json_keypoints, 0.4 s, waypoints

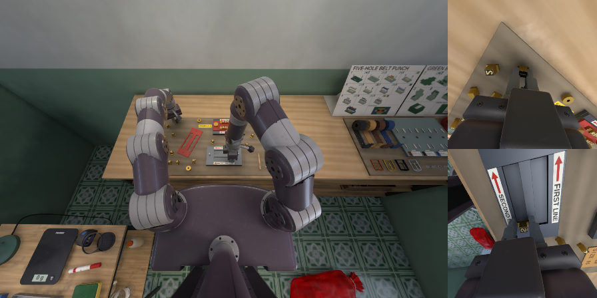R 351 -42 46, 0 0 -100, 100 0 0, 28. L 612 304 32, 6 3 -100, 48 -88 0, 15. Base. Head 0 62. Camera 8 1 796, 47 0 -88, 0 -100 0
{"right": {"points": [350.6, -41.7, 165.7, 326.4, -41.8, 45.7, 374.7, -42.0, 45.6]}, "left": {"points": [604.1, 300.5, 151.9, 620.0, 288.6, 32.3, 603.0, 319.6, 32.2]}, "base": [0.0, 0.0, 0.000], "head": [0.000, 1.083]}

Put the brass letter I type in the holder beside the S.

{"right": {"points": [360.6, -54.4, 196.7, 335.1, -54.1, 76.3, 389.3, -55.3, 77.1]}, "left": {"points": [598.3, 293.4, 196.3, 612.7, 284.3, 76.6, 599.7, 310.8, 76.7]}, "head": [0.001, 1.080]}
